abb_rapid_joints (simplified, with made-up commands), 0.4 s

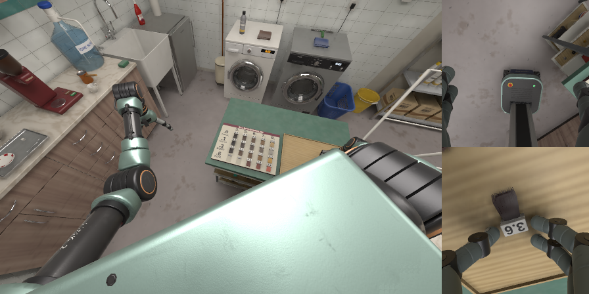R joints -17 56 37 87 -42 -91, 197 -757 27, 14 -13 -98, 84 54 5, 34, tips 0 -26 146, 12 25 147, -12 25 147. L joints 44 -17 60 -12 -105 99, 615 91 251, 0 0 -100, 0 -100 0, 126, tips 0 75 145, 12 -74 147, -12 -74 147. Torso joints 945. Base. Head -24 60. Camera 114 -30 830, 45 -20 -87, -41 -91 0
T_ROB_R: MoveAbsJ [-16.6,55.6,36.9,86.7,-42.1,-91.0], v10, fine, tool0;
T_ROB_R: g_MoveTo 34.0;
T_ROB_R: Set_thumb [0.0,-26.2,145.7];
T_ROB_R: Set_index [11.5,25.0,146.8];
T_ROB_R: Set_middle [-11.5,24.9,146.8];
T_ROB_L: MoveAbsJ [43.9,-16.6,60.1,-12.3,-104.9,98.6], v10, fine, tool0;
T_ROB_L: g_MoveTo 126.1;
T_ROB_L: Set_thumb [0.0,75.1,145.5];
T_ROB_L: Set_index [11.5,-74.1,146.5];
T_ROB_L: Set_middle [-11.5,-74.1,146.5];
Set_torso [945.0];
Set_base [0.0,0.0,0.0];
Set_head [-24.0,60.0];

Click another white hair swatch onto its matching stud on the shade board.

T_ROB_R: MoveAbsJ [-16.6,55.6,37.0,86.7,-42.0,-90.9], v10, fine, tool0;
T_ROB_R: g_MoveTo 22.7;
T_ROB_R: Set_thumb [0.0,-19.8,144.7];
T_ROB_R: Set_index [11.5,20.0,146.8];
T_ROB_R: Set_middle [-11.5,20.0,145.8];
